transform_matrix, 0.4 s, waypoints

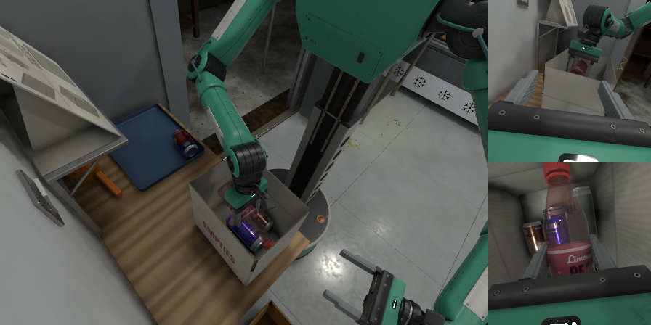R 528 101 1000, 8 20 -98, 100 -4 7, 56. L 516 358 1107, 23 -97 0, -97 -23 0, 90. Base. Camera 794 288 1667, -47 -39 -79, -72 69 9
right matrix: 0.022 0.996 0.081 0.528 0.978 -0.038 0.205 0.101 0.207 0.075 -0.975 1.000; gripper: 0.056
left matrix: 0.001 -0.974 0.227 0.516 -0.003 -0.227 -0.974 0.358 1.000 0.000 -0.003 1.107; gripper: 0.090
base: 0.000 0.000 0.000

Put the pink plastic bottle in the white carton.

right matrix: 0.024 0.996 0.083 0.528 0.977 -0.041 0.209 0.103 0.212 0.076 -0.974 0.897; gripper: 0.055
left matrix: -0.001 -0.974 0.227 0.516 -0.002 -0.227 -0.974 0.360 1.000 -0.001 -0.002 1.106
